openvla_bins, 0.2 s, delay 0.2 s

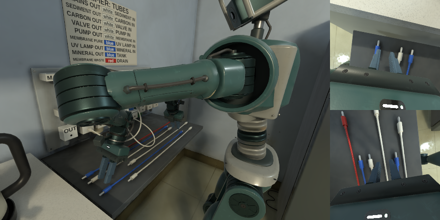R 68 101 962, 16 76 63, 87 19 -45, 24. L -207 230 528, -27 96 -6, -83 -20 53, 24. Base. Camera 427, 4 -95 -30

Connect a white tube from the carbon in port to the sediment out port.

117 126 135 127 131 128 56 117 126 134 128 125 127 57 128 128 128
